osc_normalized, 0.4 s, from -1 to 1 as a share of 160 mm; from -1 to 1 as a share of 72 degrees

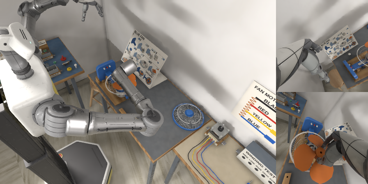R 549 51 1021, 0 -1 -100, 38 92 -1, 22, tips 14 24 134, 18 77 135, 7 48 68, -12 47 60. L 529 385 1314, 0 0 -100, -100 0 0, 104, tips 9 10 133, 25 -112 135, 7 -113 135, -11 -113 131. Base. Camera 122 -718 1959, 36 52 -77, 83 -56 1

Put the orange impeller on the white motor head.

[-0.025, 0.239, -0.074, 0.001, 0.002, -0.015, 0.85, 0.000, 0.000, 0.000, 0.000, 0.000, 0.000, 0.000, 0.000, 0.000, 0.000, 0.000, 0.000, -0.001, 0.003, -0.001, 0.000, 0.000, 0.000, -1.00, 0.000, 0.000, 0.000, 0.000, 0.000, 0.000, 0.000, 0.000, 0.000, 0.000, 0.000, 0.000, 0.000, 0.000, 0.000]
